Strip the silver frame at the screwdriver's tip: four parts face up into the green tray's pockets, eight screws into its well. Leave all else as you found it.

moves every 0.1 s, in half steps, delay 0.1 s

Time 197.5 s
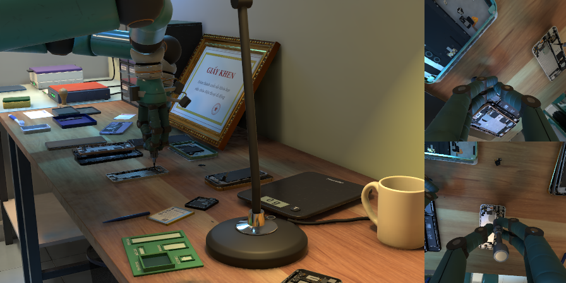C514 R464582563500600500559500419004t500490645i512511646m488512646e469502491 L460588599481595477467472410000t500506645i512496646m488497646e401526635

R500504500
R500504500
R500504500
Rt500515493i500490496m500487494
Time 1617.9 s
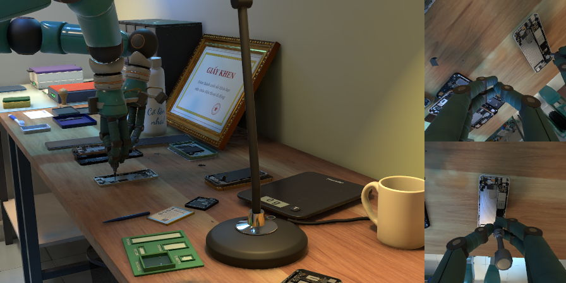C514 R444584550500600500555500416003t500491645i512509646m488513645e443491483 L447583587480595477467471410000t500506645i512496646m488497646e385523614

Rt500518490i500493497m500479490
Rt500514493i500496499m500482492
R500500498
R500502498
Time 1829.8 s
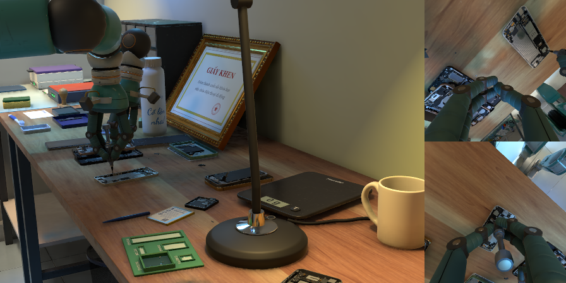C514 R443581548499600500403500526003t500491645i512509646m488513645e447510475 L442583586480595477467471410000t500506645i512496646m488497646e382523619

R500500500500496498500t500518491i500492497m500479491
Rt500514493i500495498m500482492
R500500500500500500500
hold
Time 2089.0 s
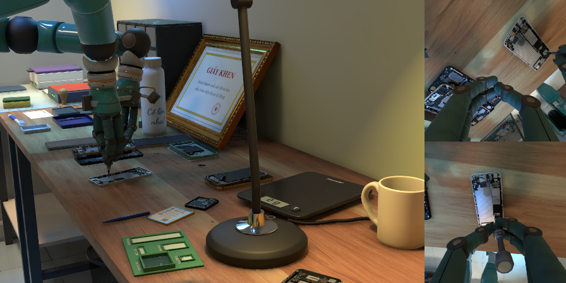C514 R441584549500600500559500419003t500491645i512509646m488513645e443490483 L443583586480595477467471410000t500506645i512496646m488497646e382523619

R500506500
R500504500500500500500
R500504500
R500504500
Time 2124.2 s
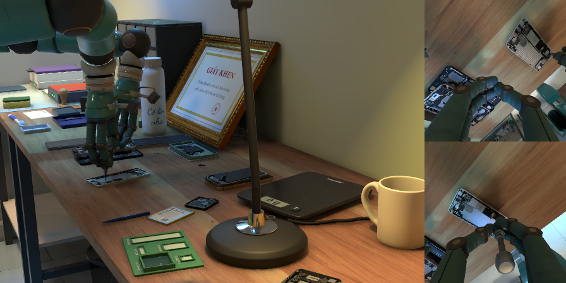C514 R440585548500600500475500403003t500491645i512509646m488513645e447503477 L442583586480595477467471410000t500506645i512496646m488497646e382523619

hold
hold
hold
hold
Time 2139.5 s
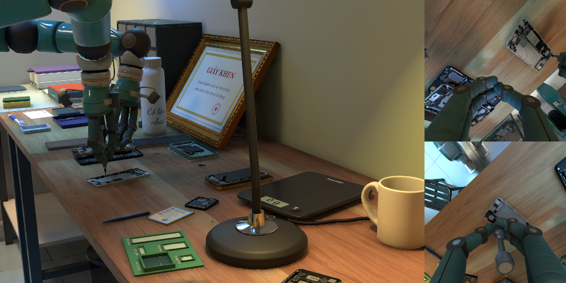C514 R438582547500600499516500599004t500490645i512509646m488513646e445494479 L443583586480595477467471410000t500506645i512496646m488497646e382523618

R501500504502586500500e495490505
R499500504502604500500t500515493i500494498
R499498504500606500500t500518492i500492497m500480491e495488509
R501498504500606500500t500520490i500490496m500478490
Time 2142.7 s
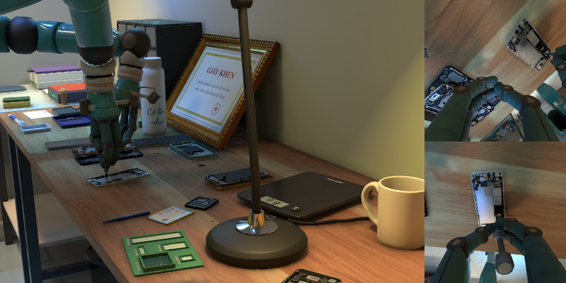C514 R439585548500600500560500420003t500491645i512509646m488513645e442488485 L442583586480595477467471410000t500506645i512496646m488497646e382523619

Rt500521489i500490496m500478489
R500502498
R500498498
R500494500
R500494500t500518491i500492497m500479491
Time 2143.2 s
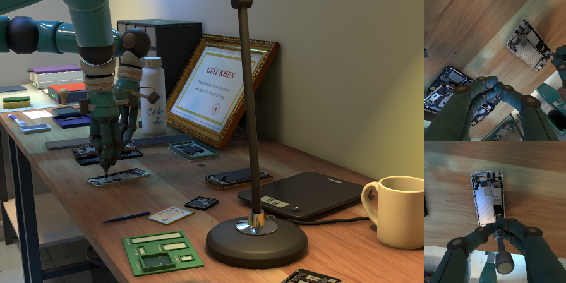C514 R439585548499600500560500420003t500491645i512509646m488513645e442488484 L443583586480595477467471410000t500506645i512496646m488497646e382523619

R500496500t500514493i500495498m500482492
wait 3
R500502500
R500504500
R500506500
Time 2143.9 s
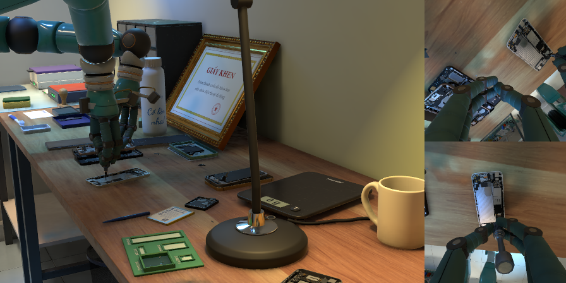C514 R439584548499600500560500420004t500490645i512509646m488513646e442487484 L443583586480595477467471410000t500506645i512496646m488497646e382523619

R500504500
R500504500
hold
Rt500515493i500494498
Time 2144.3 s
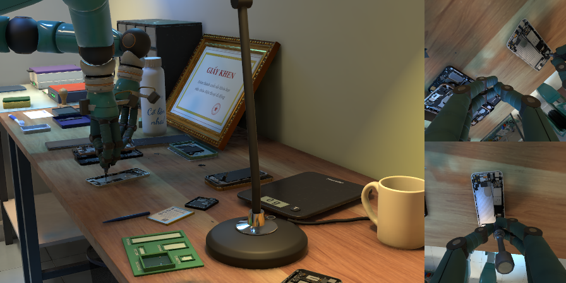C514 R439585548500600500560500420004t500490645i512509646m488513646e442488484 L442583586480595477467471410000t500506645i512496646m488497646e382523619

Rt500518491i500492497m500480491
Rt500520490i500490496m500478490
Rt500521489i500490495m500478489
Rt500518491i500492497m500480491
Rt500519490i500491496m500478490
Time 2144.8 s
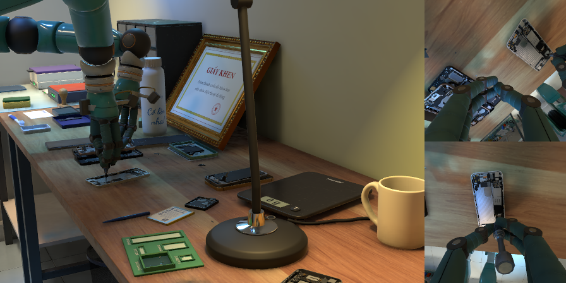C514 R439585548500600500560500420003t500491645i512509646m488513645e442488484 L442583586480595477467471410000t500506645i512496646m488497646e382523619

Rt500521489i500490496m500478489
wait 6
R500498498
R500492498
Rt500518490i500492496m500479490
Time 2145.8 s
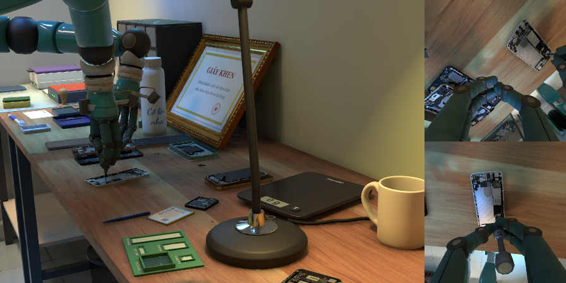C514 R439585548499600500560500420003t500491645i512509646m488513645e442488484 L443583586480595477467471410000t500506645i512496646m488497646e382523619

Rt500514493i500495498m500482492
hold
R500500498
R500502498m500483492
hold
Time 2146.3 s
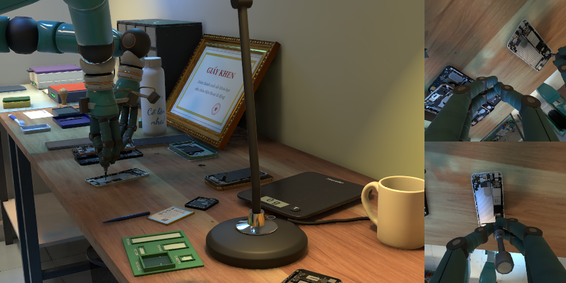C514 R439584548499600500560500420004t500490645i512509646m488513645e442487484 L443583586480595477467471410000t500506645i512496646m488497646e382523619

R500504500
R500504500
R500504500
R500504500
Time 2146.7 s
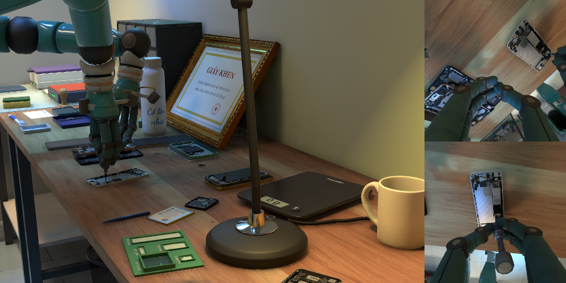C514 R439585548499600500560500420004t500490645i512509646m488513645e442488484 L443583586480595477467471410000t500506645i512496646m488497646e382523619

hold
Rt500517491i500493497m500481491
Rt500519490i500491496m500479490
Rt500521489i500490496m500478490
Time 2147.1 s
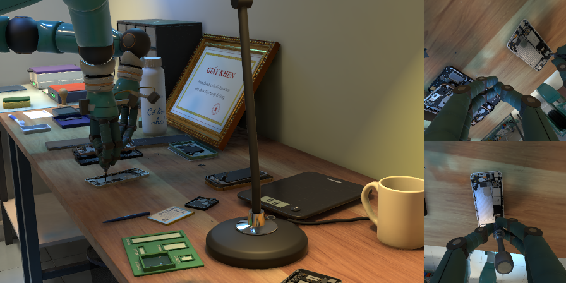C514 R439585548500600500560500420003t500490645i512509646m488513645e442488484 L442583586480595477467471410000t500506645i512496646m488497646e382523619

hold
hold
Rm500478489
hold
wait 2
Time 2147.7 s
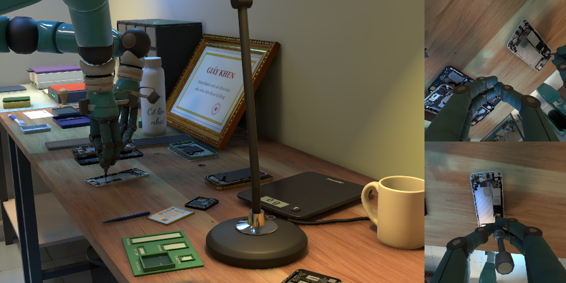C514 R439585548500600500560500420003t500491645i512509646m488513645e442488484 L442583586480595477467471410000t500506645i512496646m488497646e382523619

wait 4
R500498500
R498494500
Rt500518491i500492497m500480491
Rt500514493i500495498m500483492
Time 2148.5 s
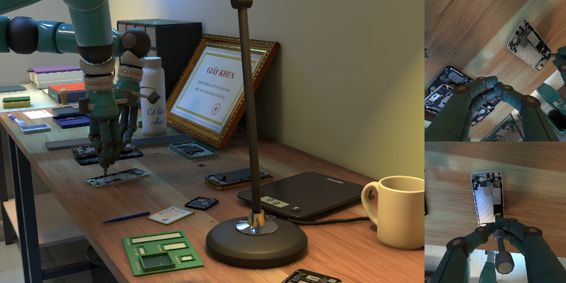C514 R439584548499600500560500420003t500491645i512509646m488513645e442487484 L443583586480595477467471410000t500506645i512496646m488497646e382523619

R500500498
R500502498
R500504500
R500506500
hold
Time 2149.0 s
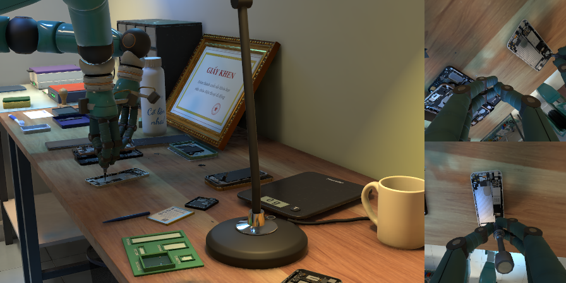C514 R439585548499600500560500420004t500490645i512509646m488513645e442488484 L443583586480595477467471410000t500506645i512496646m488497646e382523619

R500504500
Rt500517492i500493497m500481492
Rt500516492i500494497m500482492
Rt500518491i500492497m500480491
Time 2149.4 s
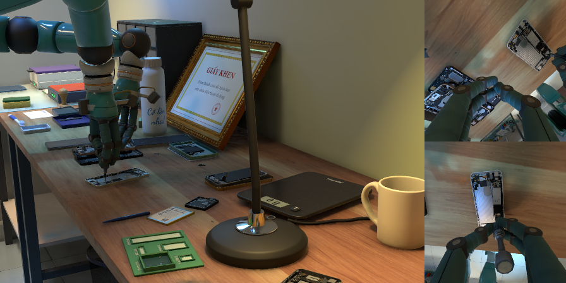C514 R439585548500600500560500420004t500490645i512509646m488513645e442488484 L442583586480595477467471410000t500506645i512496646m488497646e382523619

Rt500520490i500491496m500479490
Rt500521489i500490496m500478490
hold
hold
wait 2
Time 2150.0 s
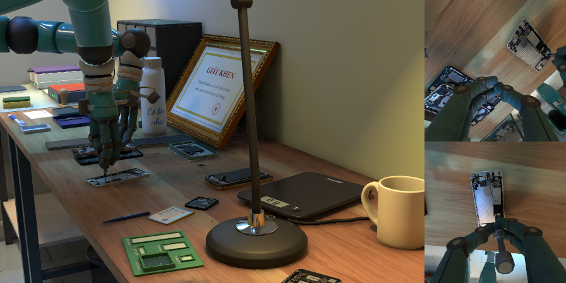C514 R439585548500600500560500420003t500491645i512509646m488513645e442488484 L442583586480595477467471410000t500506645i512496646m488497646e382523619

hold
hold
hold
hold
hold
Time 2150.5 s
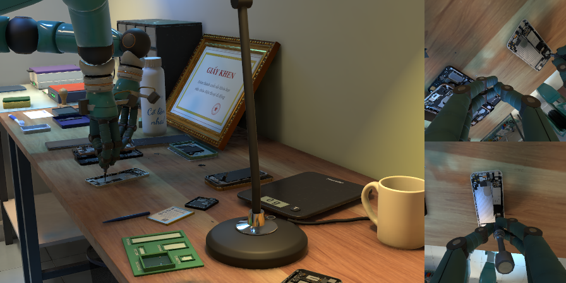C514 R439585548500600500560500420003t500491645i512509646m488513645e442488484 L442583586480595477467471410000t500506645i512496646m488497646e382523619

R500504500500472500500
R498504500500440500500e502506500
R498504498500416500500
R496504499500404498500
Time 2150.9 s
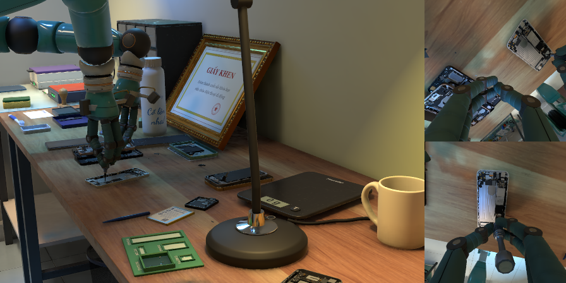C514 R439585548500600500575500434003t500491645i512509646m488513645e442489483 L442583586480595477467471410000t500506645i512496646m488497646e382523619

R498504498498398498500e505514495
R497504496498396500500
R497504496498396500500e505510491
R497504496500396500500
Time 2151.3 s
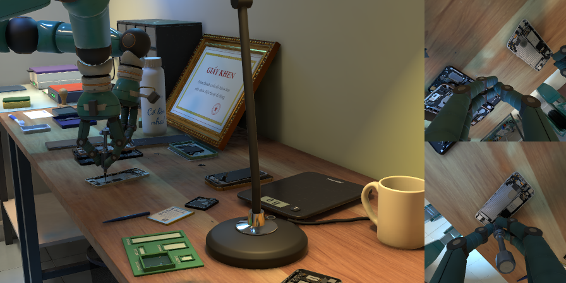C514 R438585548500600500600500500003t500491645i512509646m488513645e443491482 L442583586480595477467471410000t500506645i512496646m488497646e382523619

R497504496500396500500
R499504496498404500500e503508493
R499504496498438500500
hold
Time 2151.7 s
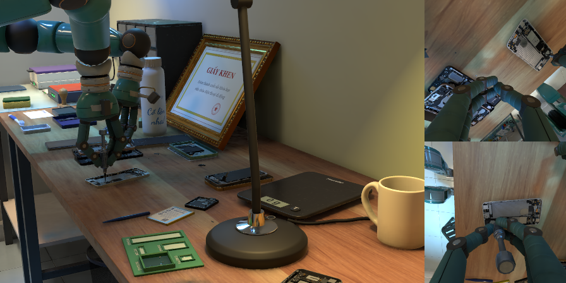C514 R438585547500600500574500567003t500491645i512509646m488513645e444493480 L442583586480595477467471410000t500506645i512496646m488497646e382523619

hold
hold
hold
hold
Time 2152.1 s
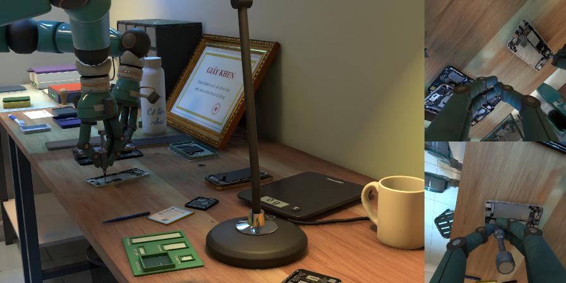C514 R438585547500600500567500575003t500491645i512509646m488513645e444493480 L442583586480595477467471410000t500506645i512496646m488497646e382523619

hold
hold
hold
hold
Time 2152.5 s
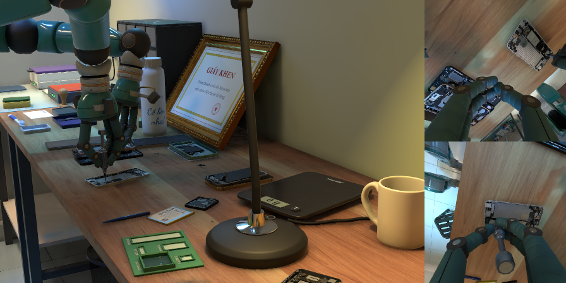C514 R438585547500600500567500575003t500491645i512509646m488513645e444493480 L442583586480595477467471410000t500506645i512496646m488497646e382523619

hold
hold
hold
R502504498500470500500
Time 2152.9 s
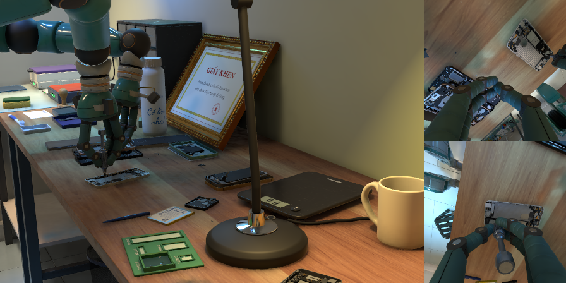C514 R438585547500600500567500575003t500491645i512509646m488513645e444493480 L442583586480595477467471410000t500506645i512496646m488497646e382523619

R502504498500438500500
R501504496498414500500e503510495
R501504496498402500500
R501504496500396500500e503508495
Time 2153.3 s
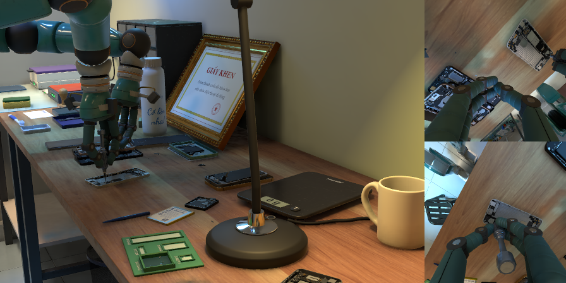C514 R438585547500600500534500594003t500491645i512509646m488513645e445495479 L442583586480595477467471410000t500506645i512496646m488497646e382523619

R501504496500394500500
R502504498498394500500
R504504499498394500500e503512495
R504504499498394500500
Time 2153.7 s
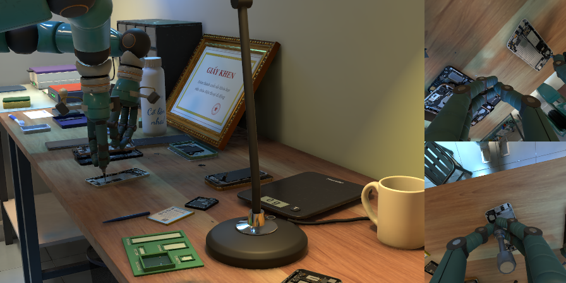C514 R438585546500600500460500591003t500491645i512509646m488513645e445497478 L442583586480595477467471410000t500506645i512496646m488497646e382523619

R504504497500402500500e502508498
R502504498500438500500
R500504500500476500500
R500504500
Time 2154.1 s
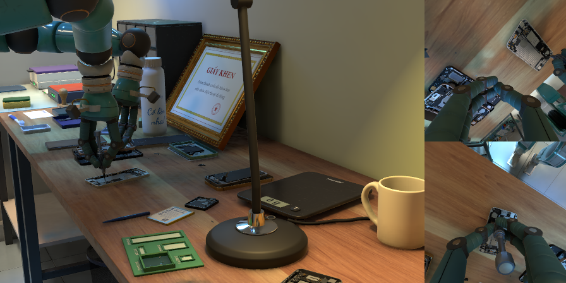C514 R439585546500600500412500548003t500491645i512509646m488513645e446498477 L443583586480595477467471410000t500506645i512496646m488497646e382523619

hold
hold
hold
hold
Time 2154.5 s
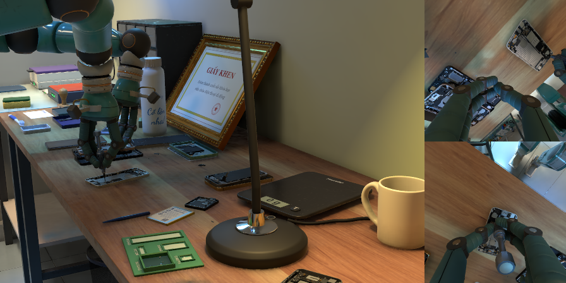C514 R439585546500600500412500547003t500491645i512509646m488513645e446498477 L442583586480595477467471410000t500506645i512496646m488497646e382523619

hold
hold
hold
hold
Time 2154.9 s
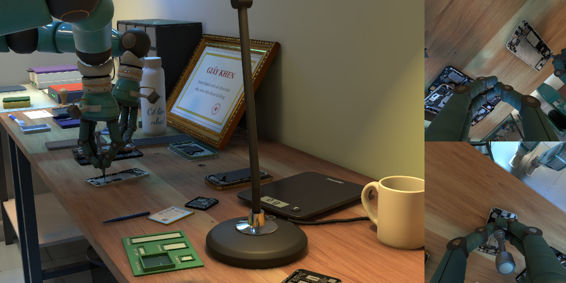C514 R439585546500600500412500547003t500491645i512509646m488513645e446498477 L442583586480595477467471410000t500506645i512496646m488497646e382523619

hold
hold
hold
R500500500
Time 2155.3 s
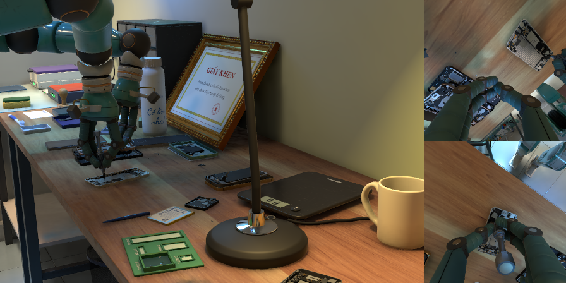C514 R439585546500600500412500547003t500491645i512509646m488513645e446498477 L442583586480595477467471410000t500506645i512496646m488497646e382523619

R500496500
hold
R502496502t500515493i500494498m500482492
R500500502t500514493i500495498
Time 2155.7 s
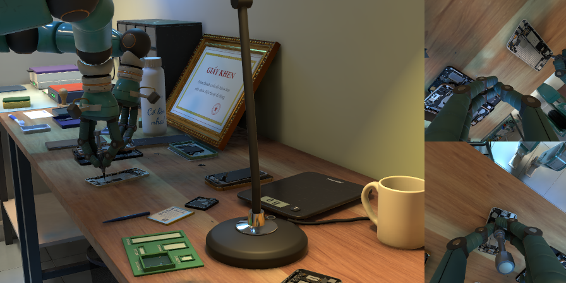C514 R439585546500600500412500547003t500491645i512509646m488513645e446498477 L443583586480595477467471410000t500506645i512496646m488497646e382523619

R500502502
R500504500
R500504500
R500504500
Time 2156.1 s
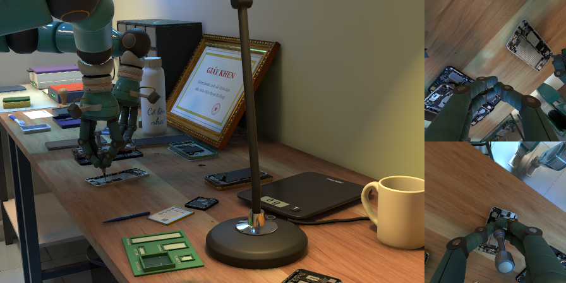C514 R439585546500600500412500547004t500490645i512509646m488513645e446498477 L443583586480595477467471410000t500506645i512496646m488497646e382523619

R500506500
Rt500516492i500493497m500481492
Rt500519490i500491496m500479490
Rt500521489i500489496m500478490
